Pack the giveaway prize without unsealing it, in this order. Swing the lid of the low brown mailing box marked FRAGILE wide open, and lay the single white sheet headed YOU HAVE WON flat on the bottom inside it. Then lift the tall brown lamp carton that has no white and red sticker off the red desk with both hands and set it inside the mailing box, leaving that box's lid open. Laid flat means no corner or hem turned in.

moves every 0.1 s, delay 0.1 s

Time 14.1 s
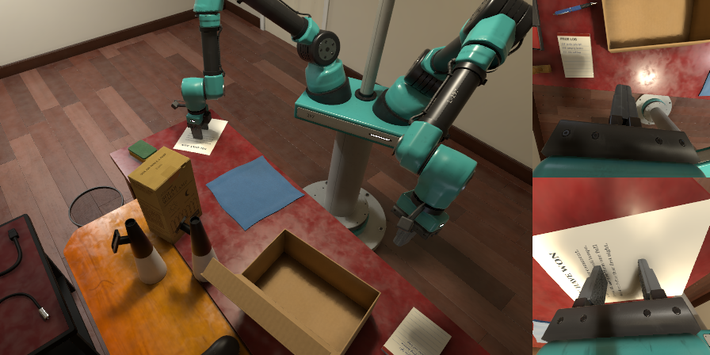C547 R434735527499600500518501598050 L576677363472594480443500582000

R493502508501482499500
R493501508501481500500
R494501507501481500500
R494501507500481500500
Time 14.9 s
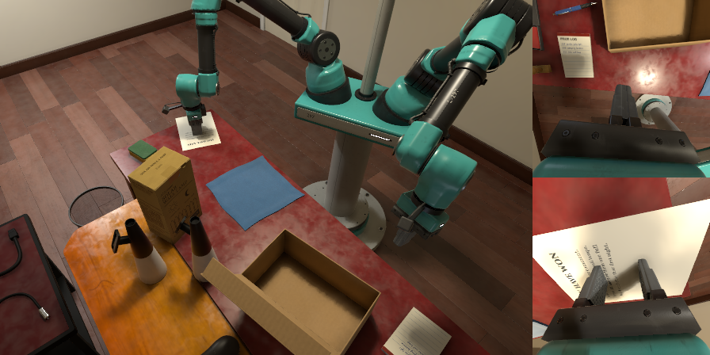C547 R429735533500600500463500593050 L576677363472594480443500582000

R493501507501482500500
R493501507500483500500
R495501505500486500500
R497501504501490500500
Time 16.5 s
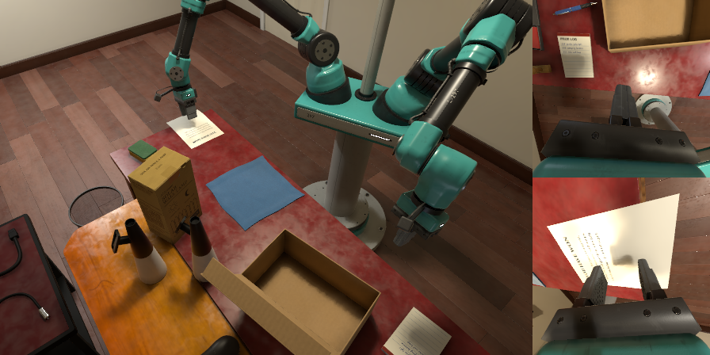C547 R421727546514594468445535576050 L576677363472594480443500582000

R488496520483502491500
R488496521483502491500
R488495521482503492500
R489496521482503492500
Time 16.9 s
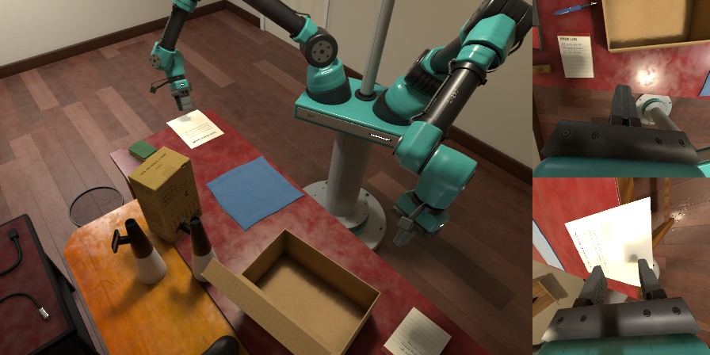C547 R416725555523580444453559565050 L576677363472594480443500582000

R490500520483502491500
R491504518483502491500
R494512511484502492500
R498522504487502493500
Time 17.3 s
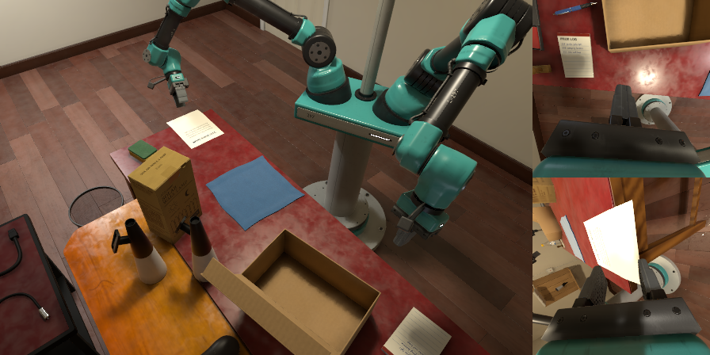C547 R413727562530560426463579549050 L576677363472594480443500582000

R503525497489502495500
R507522492492501496500
R509514489495501498500
R511506487
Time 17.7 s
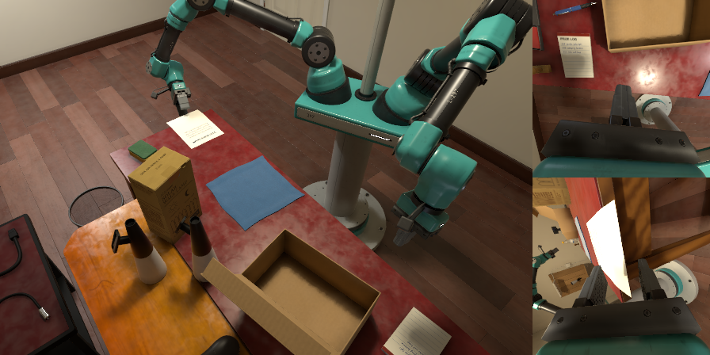C547 R415736559531549418469586539050 L576677363472594480443500582000

R512501486500500500500
R511500486501500500460
R507499491500500500460
R503497497500500500460
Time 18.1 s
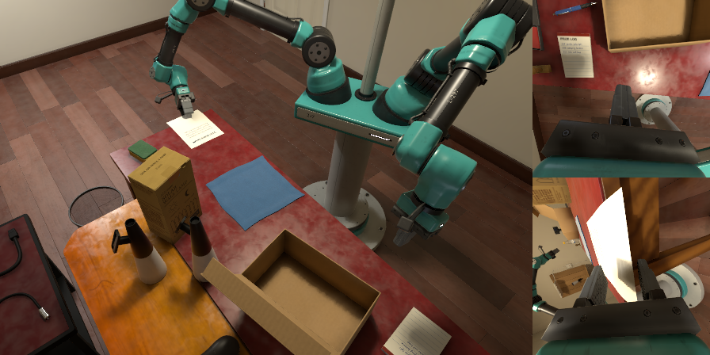C547 R419736554531548418469587539039 L576677363472594480443500582000

R500495500500500500460
R499493500
R499492501
R500491501
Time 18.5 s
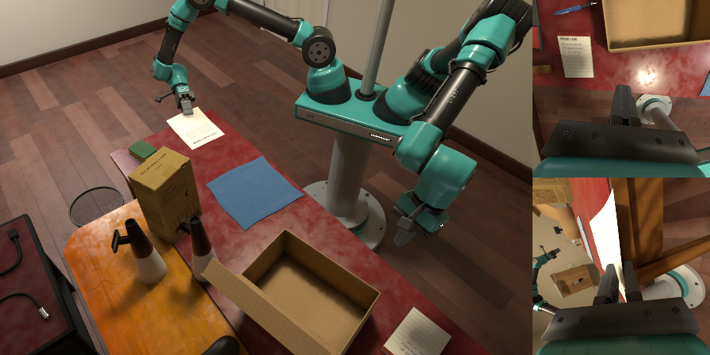C547 R419733554531548418469586539003 L576677363472594480443500582000

R500491501
R499491501
R499491501
R500491500
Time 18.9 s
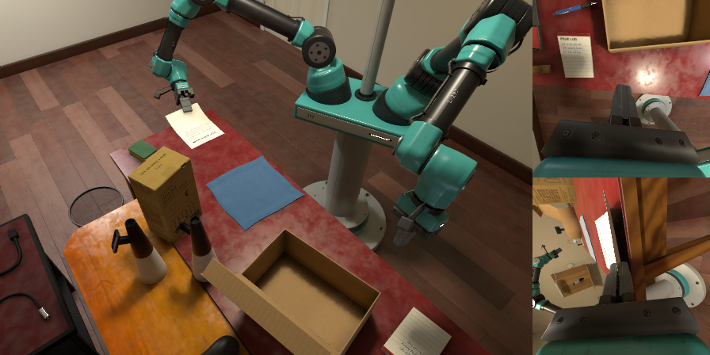C547 R419729554531548418469586539002 L576677363472594480443500582000

R500488500
R500482500
R500472500
R500462500
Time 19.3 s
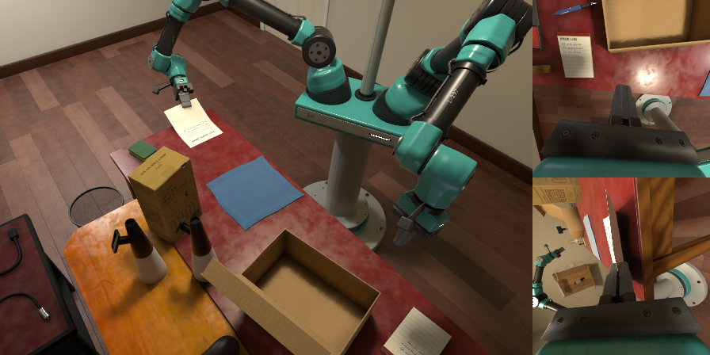C547 R419721554531548418469587539002 L576677363472594480443500582000

R500454501
R500451501
R500452500
R500455500500499499500
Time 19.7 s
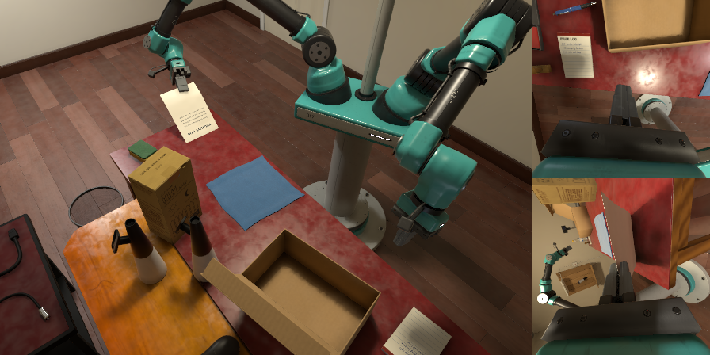C547 R419703555531549418469586540002 L576677363472594480443500582000

R500461500
R500472500
R500484500
R499493500
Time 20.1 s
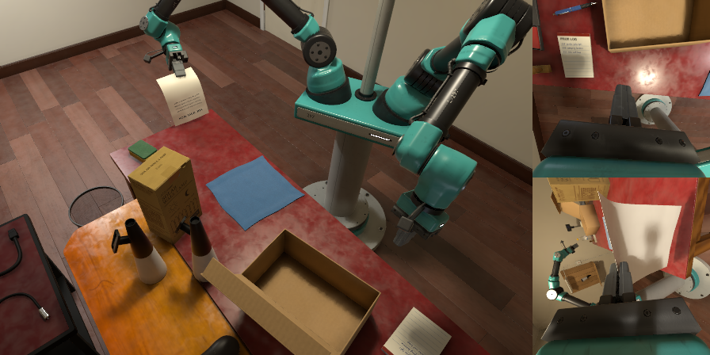C547 R419688555532549419469587540002 L576677363472594480443500582000

hold
hold
hold
hold
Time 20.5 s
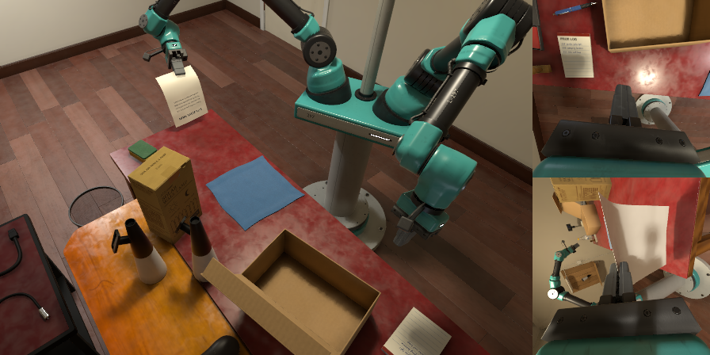C547 R419688554532548418469587539002 L576677363472594480443500582000

hold
hold
hold
hold
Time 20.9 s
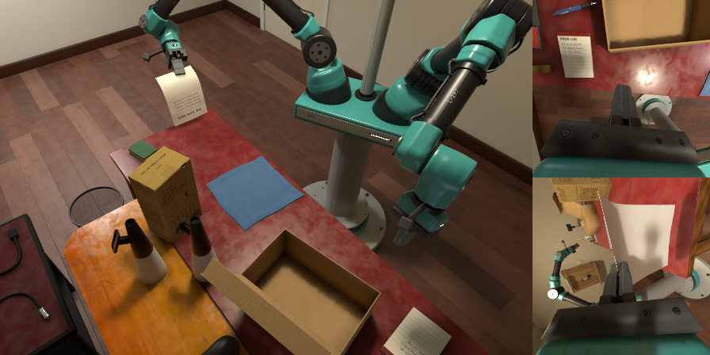C547 R419688555532548418469587539002 L576677363472594480443500582000

R505498490
R510496479
R515493466500499501500
R518491458500498501500
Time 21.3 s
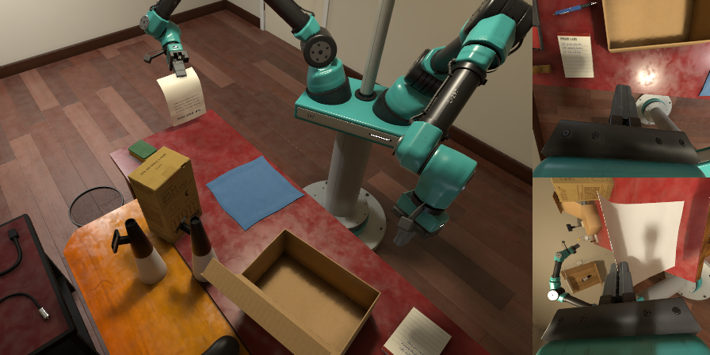C547 R422686546532548419469586539002 L576677363472594480443500582000

R521490453500498500500
R521490453500498500500
R521489452
R521489453500498500500
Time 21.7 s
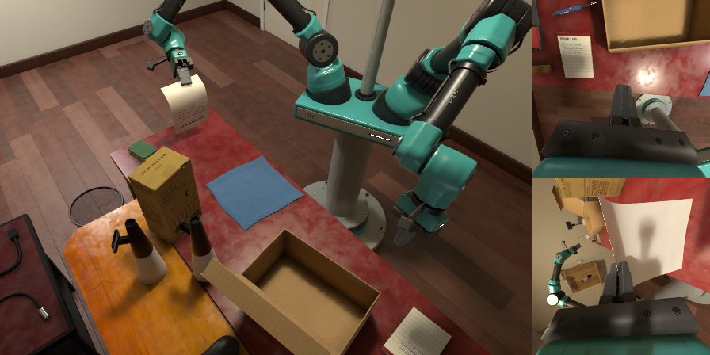C547 R431682525534549420467586539002 L576677363472594480443500582000

R522489452
R522489451500498500500
R522490452
R521490452500498500500
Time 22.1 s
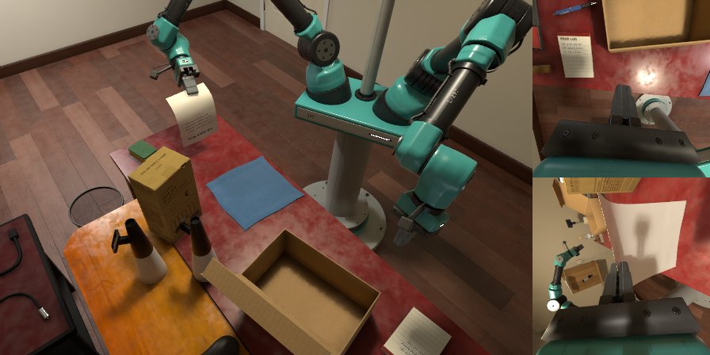C547 R440677503536549421466586538002 L576677363472594480443500582000

R521489453
R521489452500498501500
R521489452
R521490451500498500500
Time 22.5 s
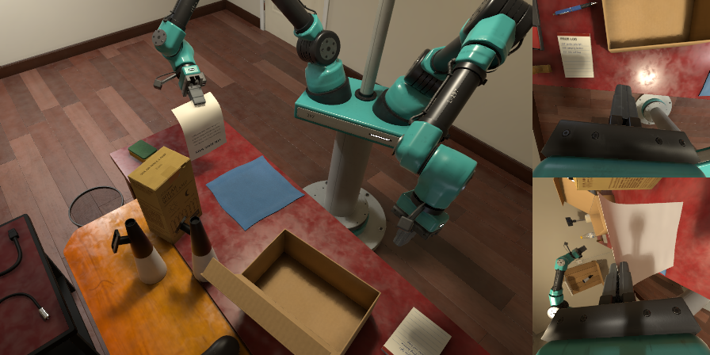C547 R449673483538550422464586537002 L576677363472594480443500582000

R522490451
R521490452500499500500
R522490453500498500500
R521490452
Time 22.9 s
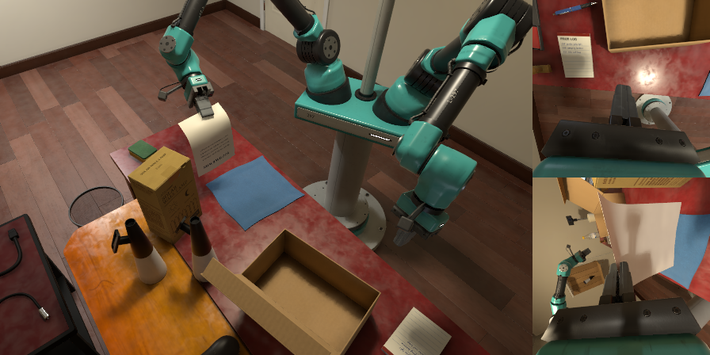C547 R458668461540550423464586537002 L576677363472594480443500582000

R522489451500499501500
R521490453500498501500
R521490453
R521490451500499500500
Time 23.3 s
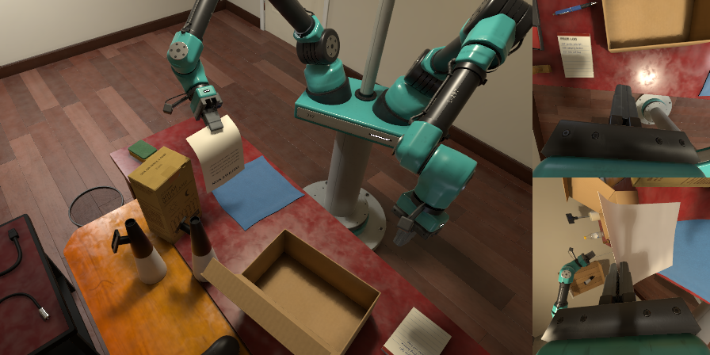C547 R467664440542550424462585536002 L576677363472594480443500582000

R522490452500498500500
R522490452
R523491452500499501500
R524492452500499501500
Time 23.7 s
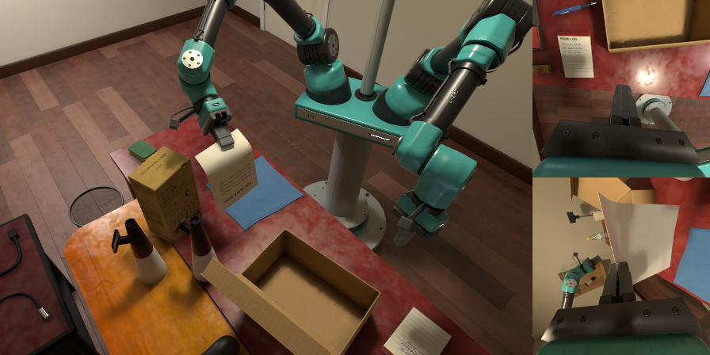C547 R477659418543551425461585535002 L576677363472594480443500582000

R525492453500499500500
R526493455500499500500
R528494455500499500500
R529495455500499500500
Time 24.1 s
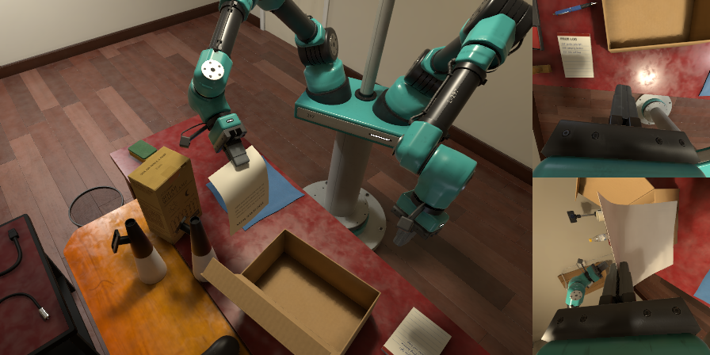C547 R488656398545551427460585535002 L576677363472594480443500582000

R531497455
R532498456499499501500
R534499458
R536501460
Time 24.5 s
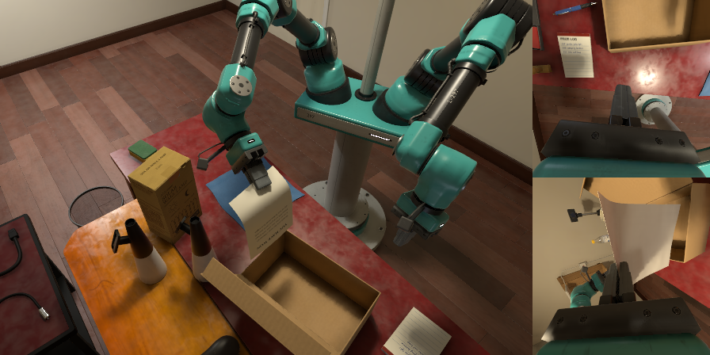C547 R502655379546551427459585534002 L576677363472594480443500582000

R538503463500500500500
R539505465
R541506465
R541507466
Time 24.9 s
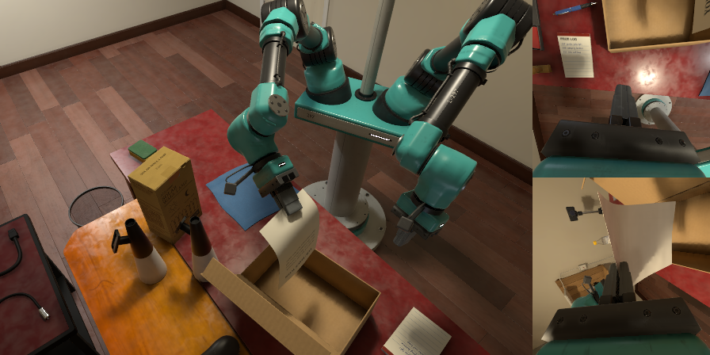C547 R518657363546551427459585534002 L576677363472594480443500582000

R541507467
R537506470
R530505476
R521504483
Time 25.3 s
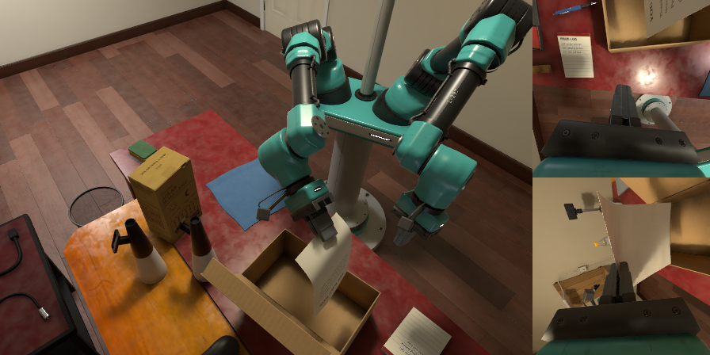C547 R534660350546551427459585534002 L576677363472594480443500582000

R511501491
hold
hold
hold
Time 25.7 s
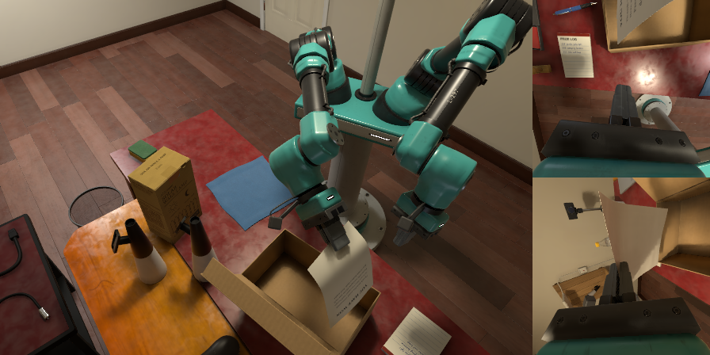C547 R537660347546551427459585534002 L576677363472594480443500582000

hold
hold
hold
hold
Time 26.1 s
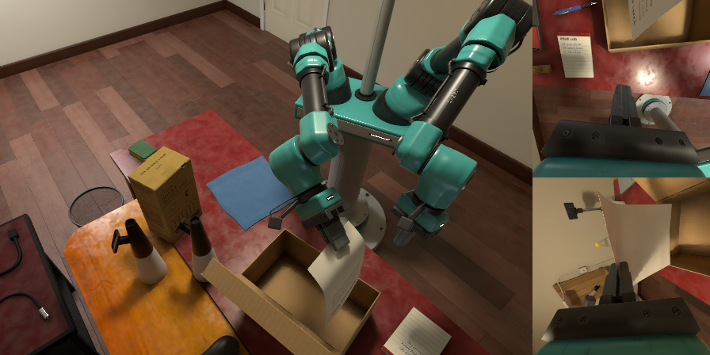C547 R537660347546551427459585534002 L576677363472594480443500582000

hold
hold
hold
hold
R502511498
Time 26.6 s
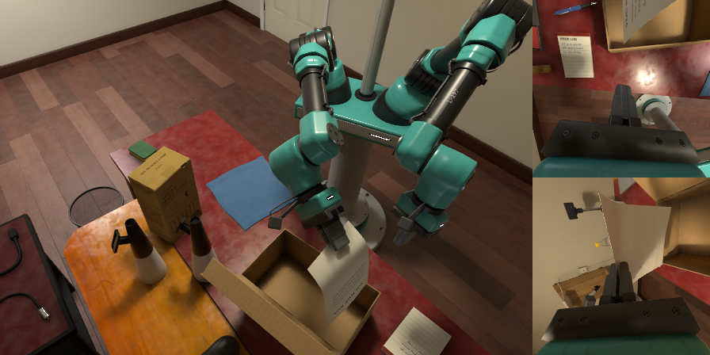C547 R537660347546551427459585534002 L576677363472594480443500582000

R503523496
R505534494
R506539493
R506543492
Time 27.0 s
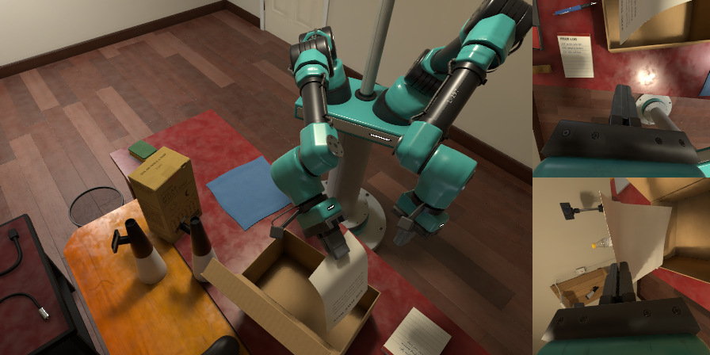C547 R538668346546551427459585534002 L576677363472594480443500582000

R505543493
R500537498501500501500
R493529505
R485521512502500502500
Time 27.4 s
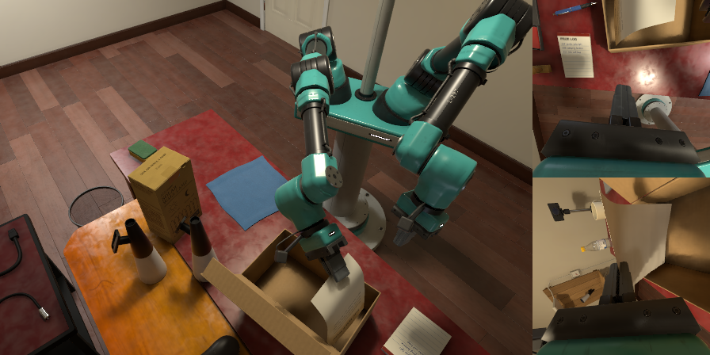C547 R540686343546552428459584534002 L576677363472594480443500582000

R481516516502500502500
R479515517504500504500
R479517517505500506500
R479520517507500508500
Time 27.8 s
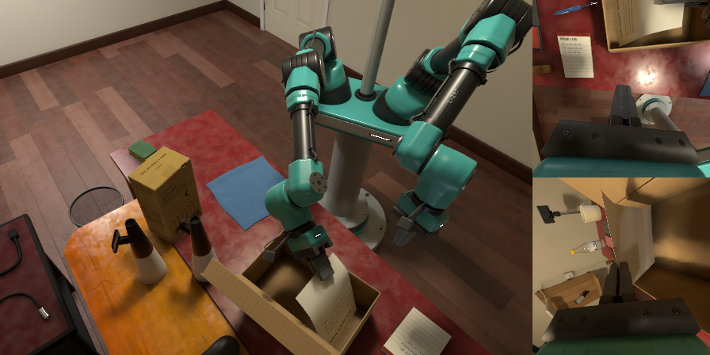C547 R532694349544556429456582537002 L576677363472594480443500582000

R479523517508500510500
R483524515510500512500
R485525512512500514500
R488525509512500515500
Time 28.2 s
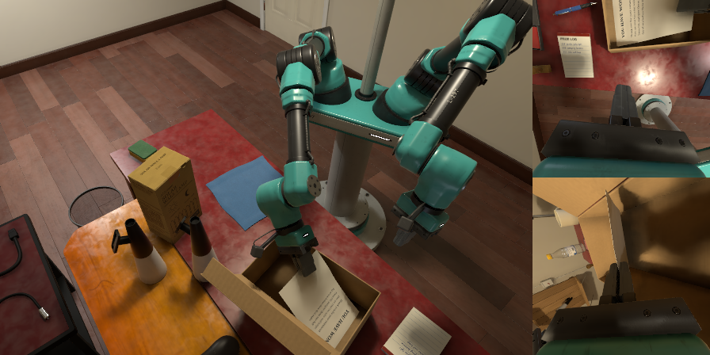C547 R523705357533571438444568548002 L576677363472594480443500582000

R490525509512500515500
R491524508512500515500
R492522506510501514500
R494518504508501511500
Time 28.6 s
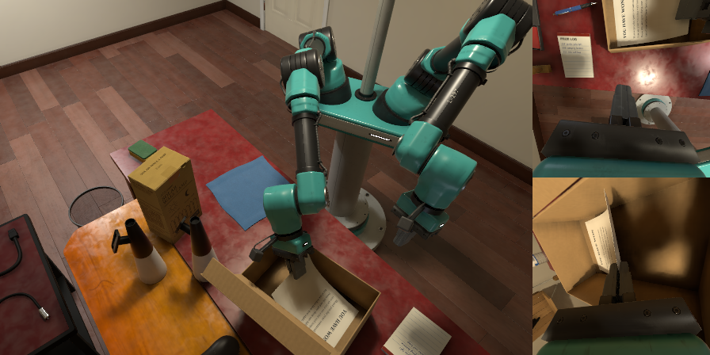C547 R519715361517586453431545557002 L576677363472594480443500582000

R496512503506500508528
R498507502
hold
hold
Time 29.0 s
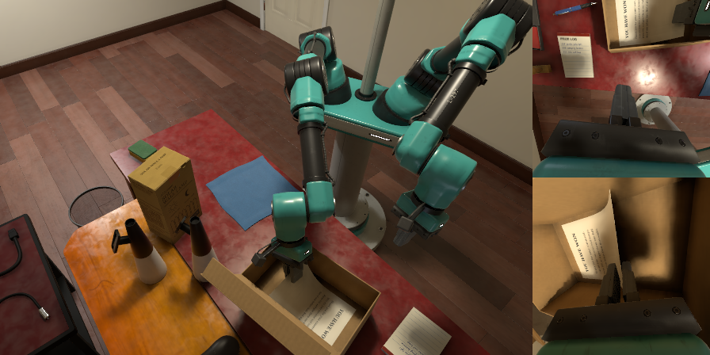C547 R517720362509591459428534560017 L576677363472594480443500582000

hold
hold
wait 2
R500499500
R499493502501500500500
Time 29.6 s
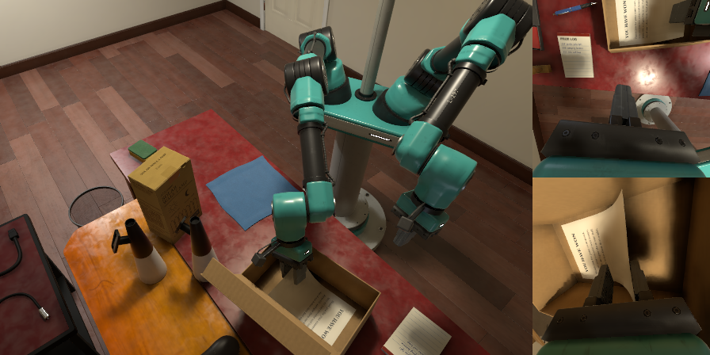C547 R517720362509591459428534560030 L576677363472594480443500582000

R497486504
R496481505
R496480506
R494476507
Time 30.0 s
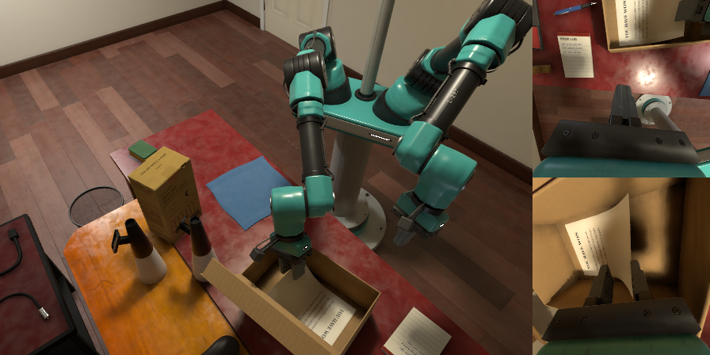C547 R516715364509591459428534561030 L576677363472594480443500582000

R492474509
R488468511
R484463514
R481460516
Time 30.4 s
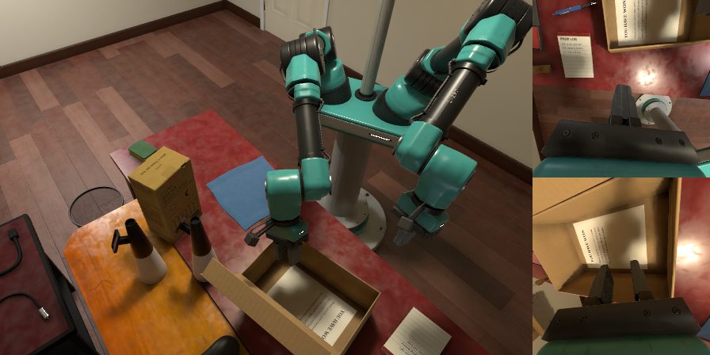C547 R512701368509591459428534560030 L576677363472594480443500582000

R479458517
R479458517
R479461516
R484470513
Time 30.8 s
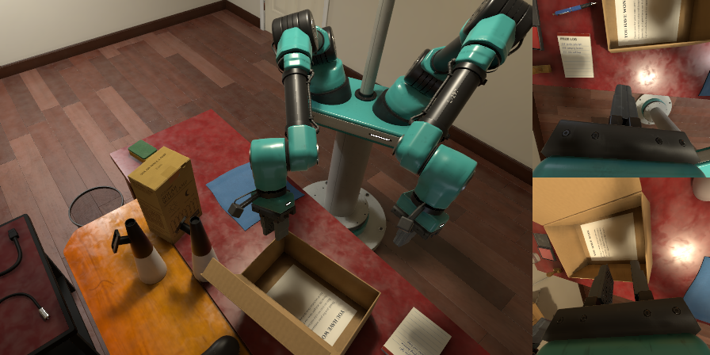C547 R503683376509591459428534561030 L576677363472594480443500582000

R489480509
R495489505
R498497502
hold
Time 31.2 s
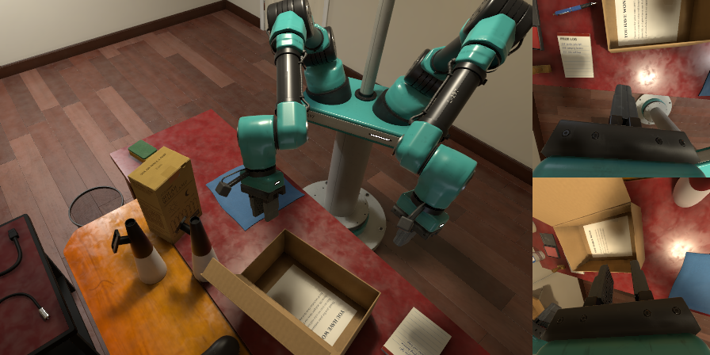C547 R499676379509591459428534561030 L576677363472594480443500582000

hold
R495497503499500500470 L491499504500499501500
R488493508498499500500 L479498509500499502500
R479488513497498500500 L467497515501498503500
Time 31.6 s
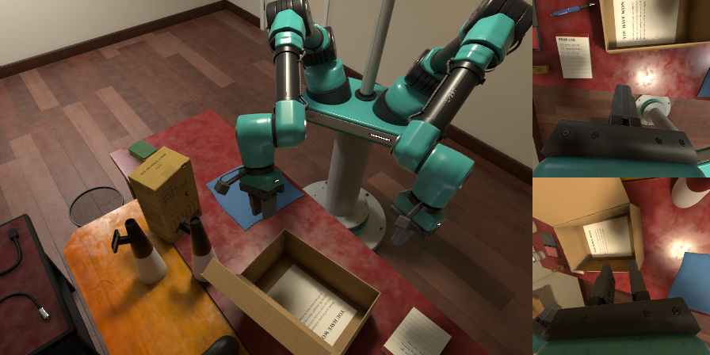C547 R496674381509590458428535560016 L571677365471594480442499581000

R475486516497497500500 L459497518501498504500
R470482520496496500500 L454496520501498504500
R470483521496496499500 L453496520502498504500
R467483522496497499500 L451496522502497505500
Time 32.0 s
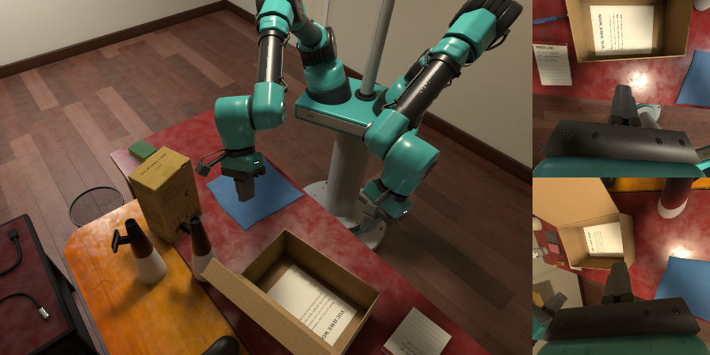C547 R484667389511588454425538554000 L552675373466592481439494579000

R468484521496497500500 L452496521501497505500
R467484522496496500500 L452495521501498504500
R466485522496496499500 L451496521501498504500
R466487522496496499500 L451496522501498505500
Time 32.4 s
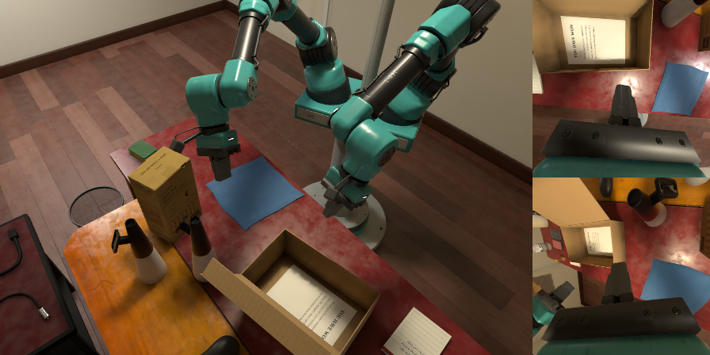C547 R470660399514585449422541547000 L531674383461590482437489577000

R466488523496496500500 L452496522501498505500
R465490523496496500500 L452496522502497505500
R466492523496496500500 L452495521502497505500
R465495524495496500500 L451496521501498504500
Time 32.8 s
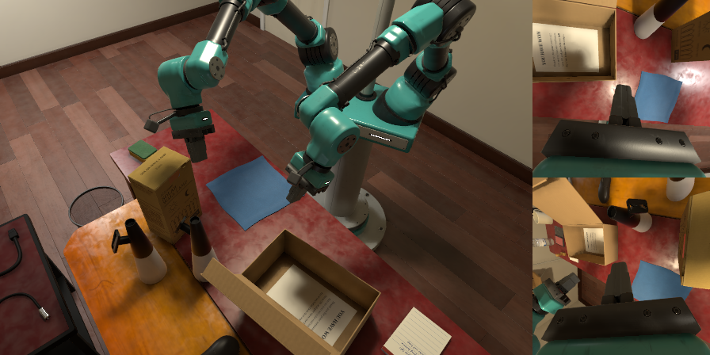C547 R457656408517582445420544541000 L513672391456588482435483574000

R465497523495497499500 L452496521501498504500
R464501523496497499500 L451496522501498505500
R465504523496496500500 L452496522501497505500
R465509523495496500500 L452496521501497505500
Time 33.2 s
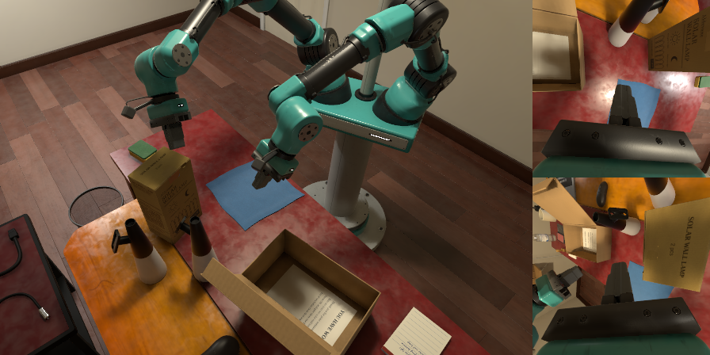C547 R440656420520578440418547533000 L490670402451585482433477571000

R467513523495496500500 L452496521502498505500
R466516523496496500500 L451496521502498505500
R468515521496497499500 L453496521501497504500
R470515520496497499500 L454496520501497504500
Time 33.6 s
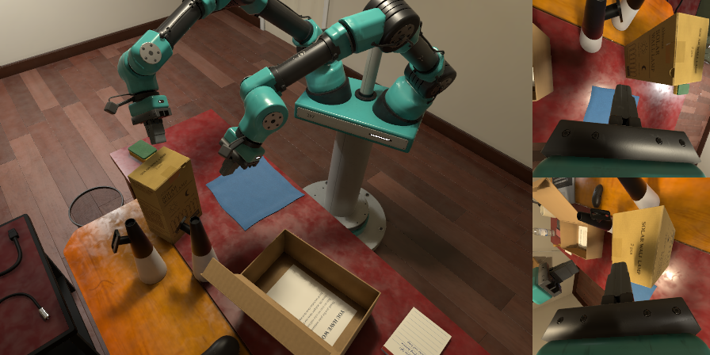C547 R426662430524573437416549525000 L469668411446582482432471568000

R473514518497497500500 L456496520501498504500
R479511514498498500500 L465497515501499504500
R485507510498498500500 L476498510500499503500
R493503505 L489499505
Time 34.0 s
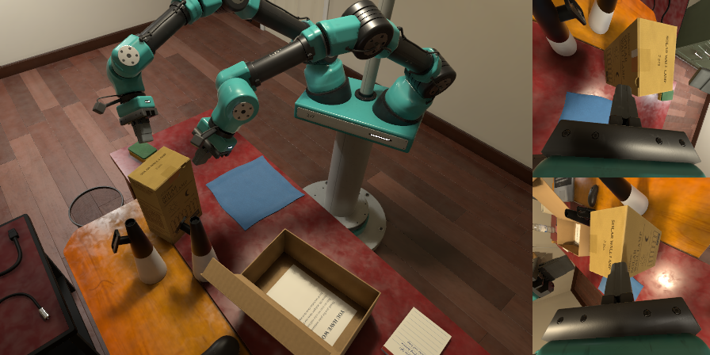C547 R417667436527571435415550520000 L454667418443580482432466566000

L496500502
hold
hold
R499509496 L497508497
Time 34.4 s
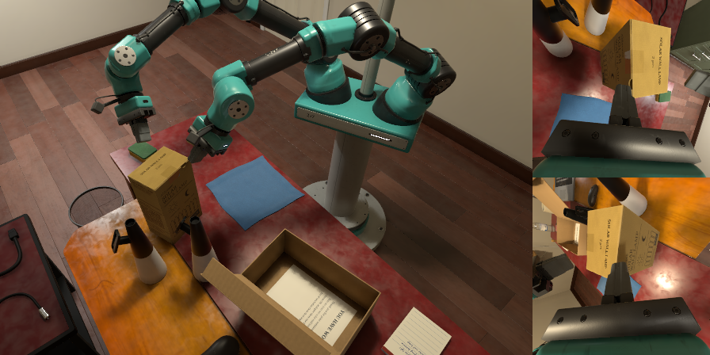C547 R416667437527571435415550519000 L453667419442580482432466566000

R497518492 L494517494
R496527488 L490525491501500500500
R496528487 L489527490
R497530485 L487528491
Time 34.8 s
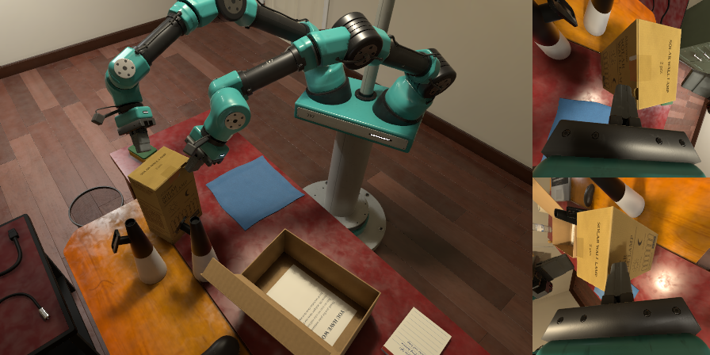C547 R414677432527571435415550519000 L449676416442580482432466565000

R499525486500501500500 L486523493
R503516487 L487515497
R506506490 L489506501
R505502494 L493501502
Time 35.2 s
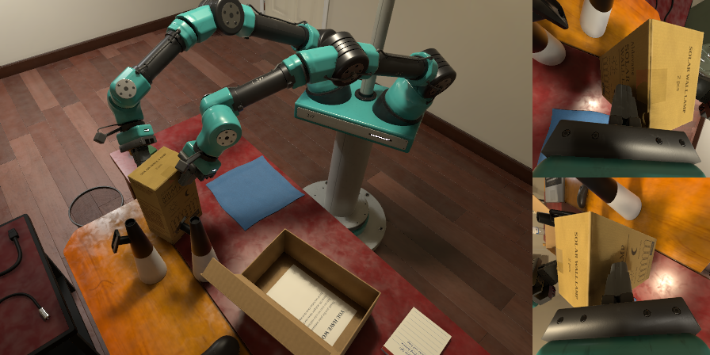C547 R415685427527571435416550520000 L444683414442580482433466565000

hold
hold
hold
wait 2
R502500499 L497500502
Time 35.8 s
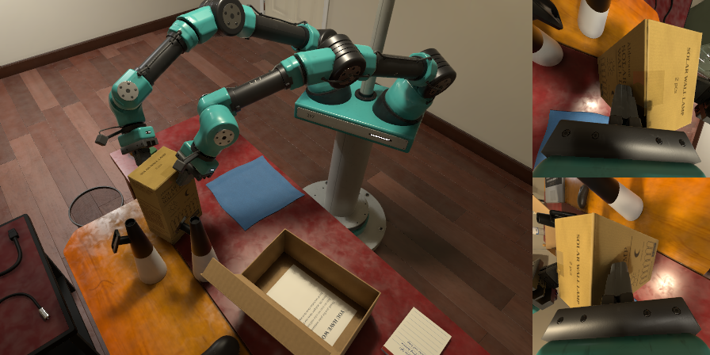C547 R416685426526571435416550520000 L443683414442580482432466565000

R505499498 L495500503
R507499497 L493501503
R508499496 L493500504
R508500496 L493500505
